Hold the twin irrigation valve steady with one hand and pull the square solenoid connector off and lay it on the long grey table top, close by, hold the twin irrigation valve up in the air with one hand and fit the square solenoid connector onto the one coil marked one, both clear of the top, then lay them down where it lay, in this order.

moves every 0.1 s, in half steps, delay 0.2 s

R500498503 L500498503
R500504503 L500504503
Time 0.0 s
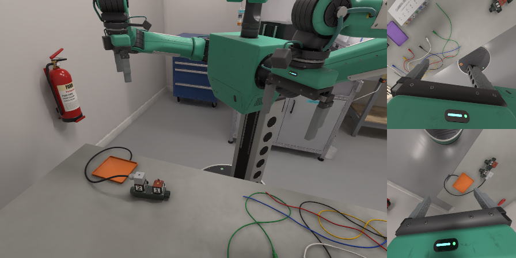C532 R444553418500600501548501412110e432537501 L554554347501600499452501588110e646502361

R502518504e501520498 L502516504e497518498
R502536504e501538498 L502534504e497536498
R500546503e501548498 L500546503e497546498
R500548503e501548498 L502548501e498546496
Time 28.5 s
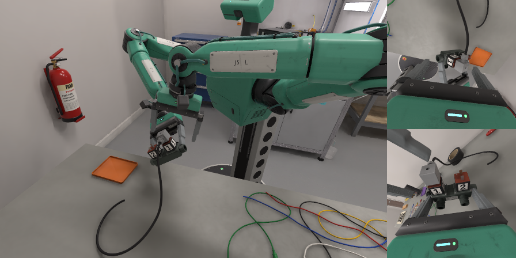C532 R486601377523534409429570508099e431549503 L490580373478598502403478513110e587517337

R522496502490500451500 L506502502502500514500
R516494502492500458500 L503500502501500511500
R512494502495500468500 L503500502501500508500
R506494502495500483500 L502500504501500506500
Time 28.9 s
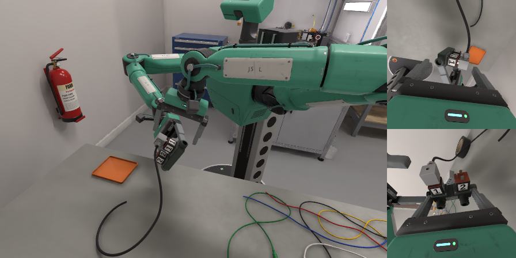C532 R490601377532520407455589504099e429575508 L491581373469595503406469512110e593521335

hold
hold
hold
hold
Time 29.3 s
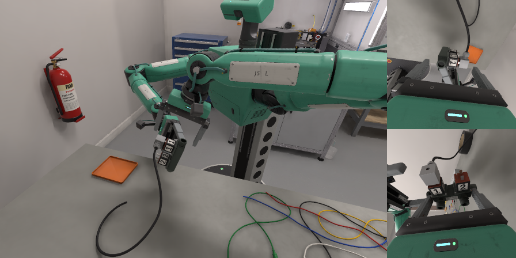C532 R491600376534515407465594503099e429581509 L491581373466594504407466512110e595522334

hold
R503496502
hold
R503496502
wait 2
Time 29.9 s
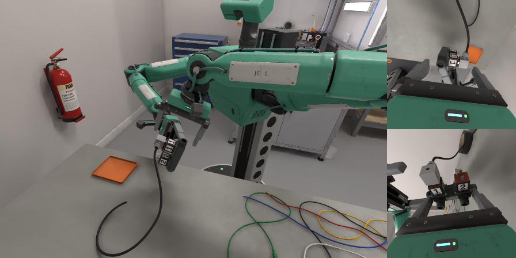C532 R491600376534515407465594503099e429581509 L491581373466594504407466512110e595522334

hold
L493508505496502499500
L484520508491504498500
L481532508
L485536506e471506495
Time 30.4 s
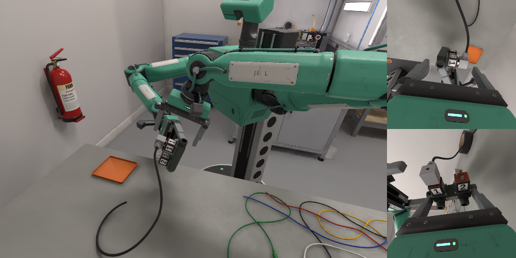C532 R491600376534515407465594503099e429581509 L490583373467594502407466514110e592520335

R502496501 L490536503
L492532501
L495518503
hold
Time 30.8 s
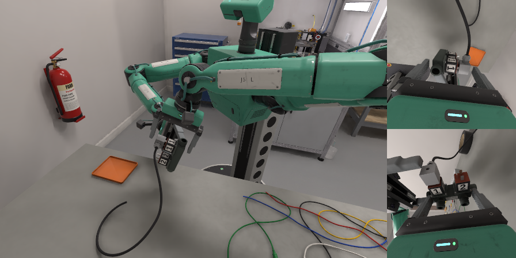C532 R491600376534515407465594503099e429580509 L486591373467594501407467515110e587521334

hold
L500496503500500500460
L500496503500500500460
L500498503500500500460
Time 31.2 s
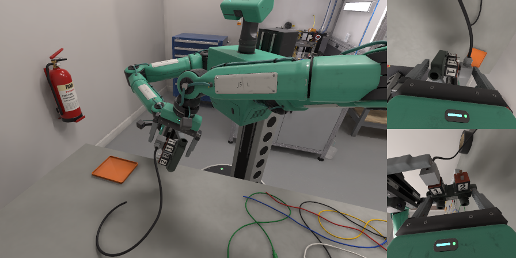C532 R491600376534515407465594503099e429580509 L486592374467594501407467515107e586521334

L500498503500500500460
L500496503500500500460
L500496503500498500460
L500496503500498500460
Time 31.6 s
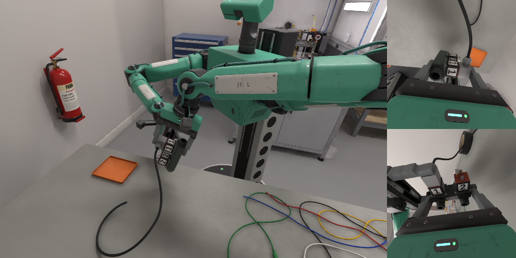C532 R491600376534515407466594503099e429581509 L486592374467594501407467515086e586521334

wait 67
L500498503500500500524
hold
hold
L500496503
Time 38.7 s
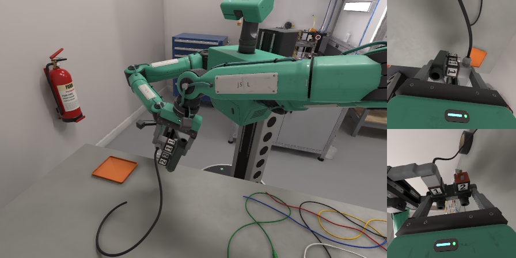C532 R491600376534515407465594503099e429581509 L486592373467594501407467515107e586521334

hold
L505488504
L510474503
L516454502
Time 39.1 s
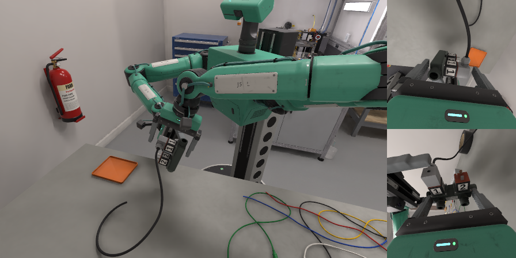C532 R491600376534515407465594503099e429580509 L486591374467595501407468515110e587521334

L522436502
R497500500501500508500 L530428498e536500503
R490504497504500521500 L536430493e541508500
R481510492504500537500 L544436484
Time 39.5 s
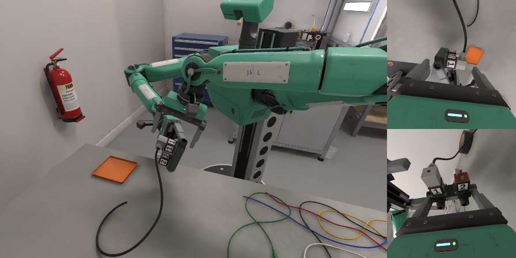C532 R491601376534516407463593503099e429579508 L490579373467594501407467515110e593520335

R473516489507500549500 L549442477
R470520486508500555500 L553448476
R467518487508502557500 L554452474
R469518488507502559500 L546458478
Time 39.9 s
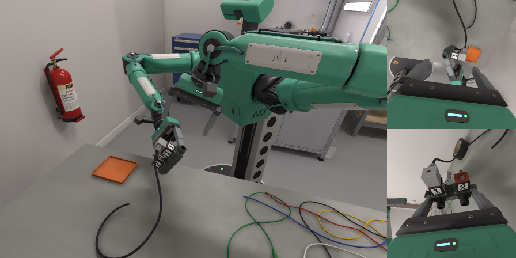C532 R484605373524533409431572508099e431559502 L502566367467594501407467515110e605524335

R466516488508502560500 L534468483
R464516487510500559500 L519480492
R464516487508500557500
R466522488506502556500
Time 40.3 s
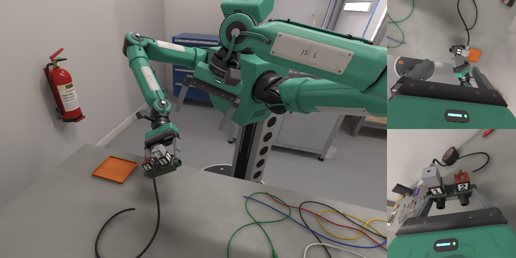C532 R478609370509544411409541511099e440536492 L508561364467594501407467515110e612528335

R466532488508502555500
R473546492506502543500
R485560496503502525500
R494562501501500511500
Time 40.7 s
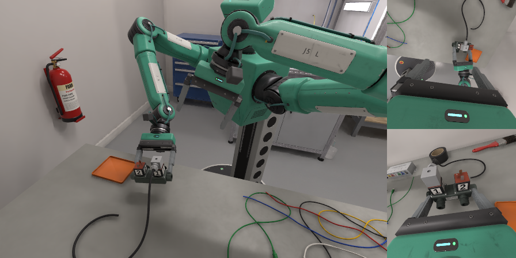C532 R471616367490549414401503513099e452526479 L508560364467595501407468515110e612528335

R498552503499500504500e483554489
R500530503e480546499
Re488526503
hold
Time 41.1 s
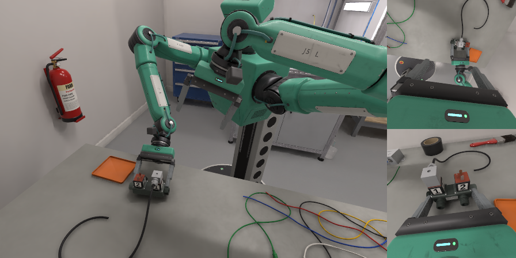C532 R470628367487549414401498513099e450536475 L508561364468595501407468515110e612528335

hold
R500498503
R500504503
R500508503
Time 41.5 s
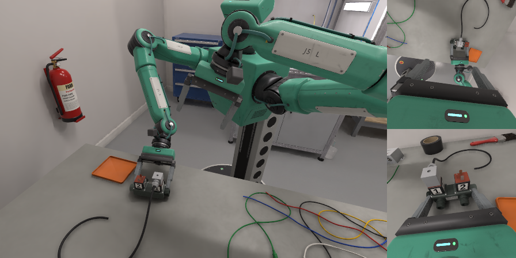C532 R470628367487549414401498513099e449536476 L508560364467595501407468515110e612528335

R500510503
R500508503497500500500
R500504503
hold
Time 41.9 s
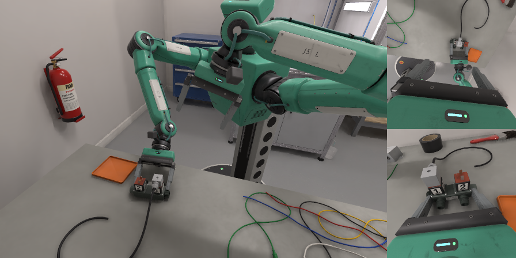C532 R470631367488548413401498513099e448539476 L508560364467595501407468515110e612528335

hold
hold
R500496503500500500500
hold
R502496501499500502500
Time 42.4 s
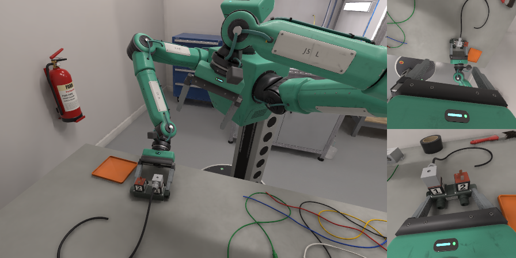C532 R470631367488548413401499513099e447541476 L508561364467595501407468515110e612528335

hold
R502498501500500500510
hold
R500498503
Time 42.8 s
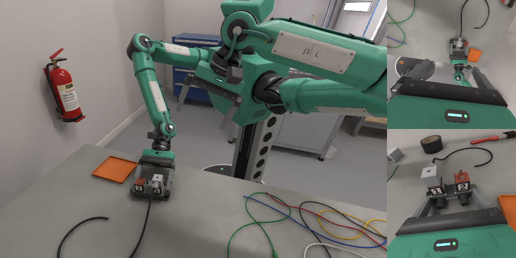C532 R470631366488548413401499513103e447541476 L508561364467595501407468515110e612528335

hold
R501494508
R504486524503500502500
R504472539
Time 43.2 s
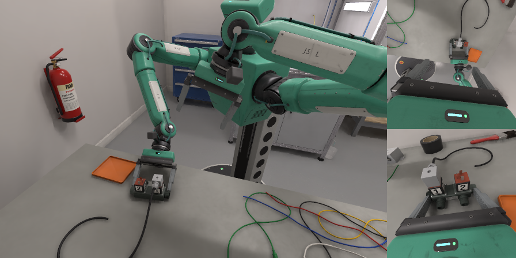C532 R470631367488548413401499513109e447540476 L508561364467595501407468515110e612528335

R509456550
R508442555
R507428552
R508426545
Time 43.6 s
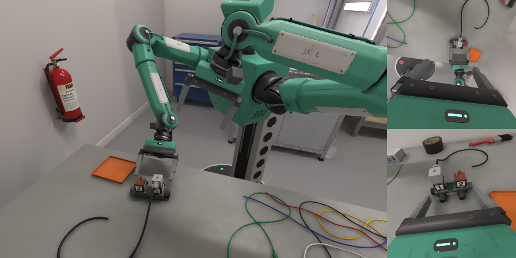C532 R471622376488549414401498513109e447530483 L508561364467595501407468515110e612528335

R508438535
R504458524
R501480511
hold
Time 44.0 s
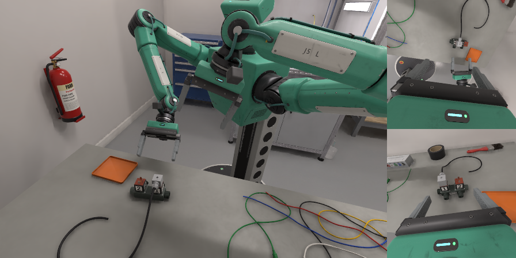C532 R472609384488549414401498513109e449518491 L508560364467595501407468515110e612528335

hold
hold
hold
hold
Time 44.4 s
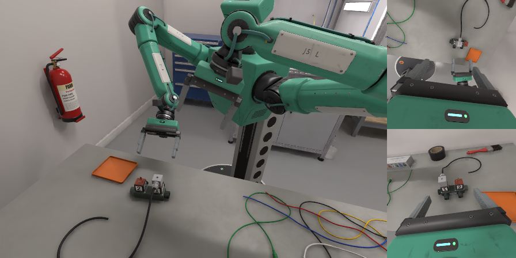C532 R472609384488549414401498513109e449518491 L508561364467595501407468515110e612528335

R500498503
hold
hold
hold
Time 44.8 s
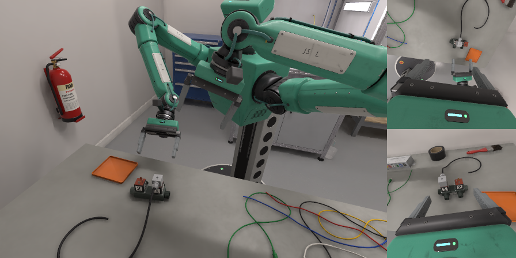C532 R472609384488549414401498513109e449518491 L508561364467595501407468515110e612528335

R500498503
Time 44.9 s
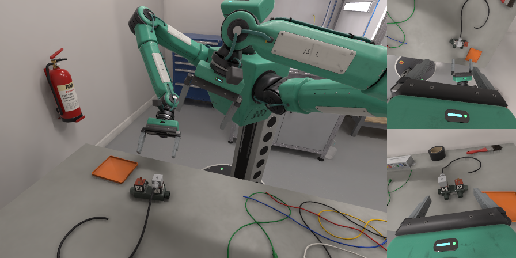C532 R472609384488549414401498513109e449518491 L508561364467595501407468515110e612528335

hold
hold
hold
R500498503
done
